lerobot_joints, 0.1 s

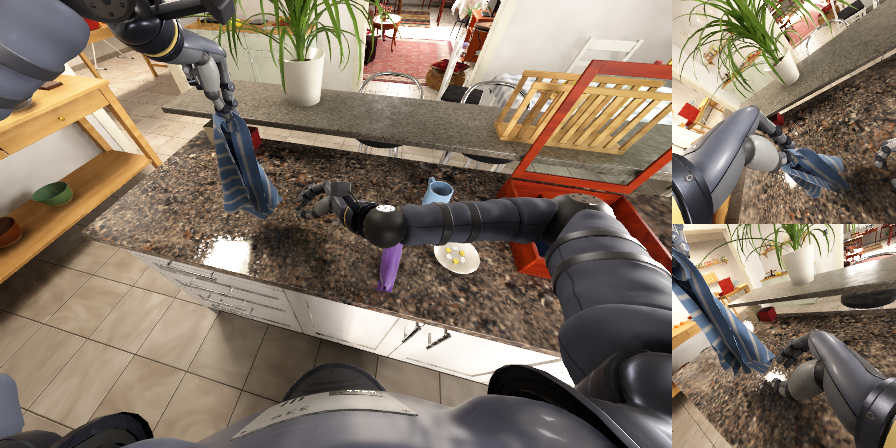R joints 71 40 -90 128 8 -55 138, 491 35 156, 19 81 -55, 98 -17 9, 23, tips 15 28 124, 24 66 125, 6 66 126, -10 40 66, -22 39 60. L joints 102 43 -70 106 70 -88 53, 563 146 355, 13 -2 -99, -98 14 -13, 0, tips 13 -34 125, 23 -46 124, 8 -50 126, -10 -43 56, -22 -42 51. Torso joints 752. Base. Head -6 52. Camera 125 -8 546, 62 -6 -78, -10 -100 0
{"right_j1.pos": 70.7, "right_j2.pos": 40.2, "right_j3.pos": -90.3, "right_j4.pos": 127.8, "right_j5.pos": 8.0, "right_j6.pos": -54.7, "right_j7.pos": 138.1, "right_grip.pos": 24, "right_thumb_x.pos": 15.2, "right_thumb_y.pos": 27.6, "right_thumb_z.pos": 124.5, "right_index_x.pos": 23.5, "right_index_y.pos": 65.9, "right_index_z.pos": 125.3, "right_middle_x.pos": 6.3, "right_middle_y.pos": 66.2, "right_middle_z.pos": 125.6, "right_ring_x.pos": -9.5, "right_ring_y.pos": 40.5, "right_ring_z.pos": 65.6, "right_little_x.pos": -21.6, "right_little_y.pos": 38.9, "right_little_z.pos": 59.6, "left_j1.pos": 102.2, "left_j2.pos": 42.9, "left_j3.pos": -70.0, "left_j4.pos": 106.4, "left_j5.pos": 70.1, "left_j6.pos": -88.3, "left_j7.pos": 52.9, "left_grip.pos": 0, "left_thumb_x.pos": 12.9, "left_thumb_y.pos": -34.2, "left_thumb_z.pos": 125.1, "left_index_x.pos": 23.4, "left_index_y.pos": -46.0, "left_index_z.pos": 124.2, "left_middle_x.pos": 7.9, "left_middle_y.pos": -50.3, "left_middle_z.pos": 126.3, "left_ring_x.pos": -10.1, "left_ring_y.pos": -43.0, "left_ring_z.pos": 56.2, "left_little_x.pos": -21.9, "left_little_y.pos": -42.0, "left_little_z.pos": 51.0, "t1.pos": 751.7, "forward.pos": 0.0, "left.pos": 0.0, "turn_left.pos": 0.0, "pan.pos": -5.7, "tilt.pos": 51.7}

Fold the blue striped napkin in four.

{"right_j1.pos": 65.9, "right_j2.pos": 36.1, "right_j3.pos": -88.7, "right_j4.pos": 124.7, "right_j5.pos": 2.6, "right_j6.pos": -55.1, "right_j7.pos": 144.6, "right_grip.pos": 25, "right_thumb_x.pos": 15.4, "right_thumb_y.pos": 27.3, "right_thumb_z.pos": 124.5, "right_index_x.pos": 23.6, "right_index_y.pos": 66.1, "right_index_z.pos": 125.6, "right_middle_x.pos": 6.3, "right_middle_y.pos": 66.1, "right_middle_z.pos": 125.6, "right_ring_x.pos": -9.5, "right_ring_y.pos": 40.5, "right_ring_z.pos": 65.6, "right_little_x.pos": -21.0, "right_little_y.pos": 39.0, "right_little_z.pos": 59.1, "left_j1.pos": 102.2, "left_j2.pos": 42.9, "left_j3.pos": -70.0, "left_j4.pos": 106.4, "left_j5.pos": 70.1, "left_j6.pos": -88.3, "left_j7.pos": 52.8, "left_grip.pos": 0, "left_thumb_x.pos": 16.1, "left_thumb_y.pos": -52.8, "left_thumb_z.pos": 119.1, "left_index_x.pos": 21.3, "left_index_y.pos": -40.3, "left_index_z.pos": 121.8, "left_middle_x.pos": 5.9, "left_middle_y.pos": -42.3, "left_middle_z.pos": 122.0, "left_ring_x.pos": -10.5, "left_ring_y.pos": -42.6, "left_ring_z.pos": 55.9, "left_little_x.pos": -21.5, "left_little_y.pos": -42.0, "left_little_z.pos": 51.1, "t1.pos": 751.7, "forward.pos": 0.0, "left.pos": 0.0, "turn_left.pos": 0.0, "pan.pos": -5.7, "tilt.pos": 51.7}
